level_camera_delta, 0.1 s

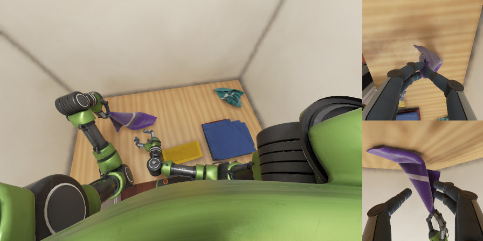R -238 752 265, -71 37 59, -64 0 -77, 44, tips 0 -31 145, 12 30 146, -12 30 146. L -394 620 345, -1 100 5, -4 -5 100, 0, tips 0 9 145, 12 -4 147, -12 -8 145. Base. Head -12 64. Camera 1722, 0 90 44, 100 0 0

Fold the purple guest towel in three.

R498509469499497499501t500500500i500500501m500500501 L506510472501497500500t500472482i500526486m500520489 B500500500
